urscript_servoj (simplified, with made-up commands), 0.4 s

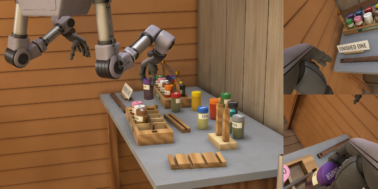R joints -3 2 118 39 -102 -65, 369 -174 185, 1 0 -100, 21 98 1, 40, tips 15 18 124, 23 74 126, 5 73 125, -12 43 55, -28 40 51. L joints -13 12 135 8 -85 8, 385 300 266, 0 0 -100, -100 0 0, 96, tips 15 12 123, 26 -105 124, 5 -106 125, -16 -106 122, -40 -102 103. Torso joints 654. Base. Camera -1104 -1333 588, 75 61 -24, 63 -78 -3
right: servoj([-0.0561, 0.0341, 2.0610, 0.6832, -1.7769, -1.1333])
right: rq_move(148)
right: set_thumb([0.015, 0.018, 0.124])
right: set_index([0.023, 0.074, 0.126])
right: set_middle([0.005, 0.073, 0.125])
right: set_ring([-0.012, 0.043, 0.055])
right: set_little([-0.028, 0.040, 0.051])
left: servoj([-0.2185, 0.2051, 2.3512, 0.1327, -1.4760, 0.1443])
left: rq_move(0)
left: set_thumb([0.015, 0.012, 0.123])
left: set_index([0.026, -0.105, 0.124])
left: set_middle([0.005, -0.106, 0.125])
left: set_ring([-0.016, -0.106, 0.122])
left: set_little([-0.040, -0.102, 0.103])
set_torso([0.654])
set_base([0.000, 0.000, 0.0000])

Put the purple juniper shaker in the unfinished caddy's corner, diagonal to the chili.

right: servoj([-0.0753, 0.0243, 1.8975, 0.6585, -1.6364, -1.2543])
right: rq_move(187)
right: set_thumb([0.016, 0.041, 0.119])
right: set_index([0.022, 0.062, 0.123])
right: set_middle([0.005, 0.061, 0.122])
